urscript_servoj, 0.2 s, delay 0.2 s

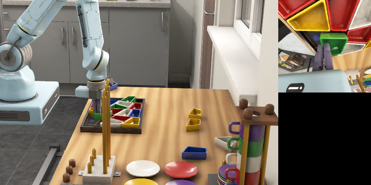R joints 6 33 -19 133 33 20 38, 403 -138 54, 2 0 -100, 98 -21 2, 4. Torso joints 513. Base. Camera 633 -1724 678, -5 94 -33, 100 5 1
servoj([0.1076, 0.5785, -0.3398, 2.3274, 0.5779, 0.3547, 0.6562])
rq_move(243)
set_torso([0.513])
set_base([0.000, 0.000, 0.0000])

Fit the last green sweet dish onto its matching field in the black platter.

servoj([0.1275, 0.6046, -0.3074, 2.3215, 0.6088, 0.3244, 0.6490])
rq_move(255)
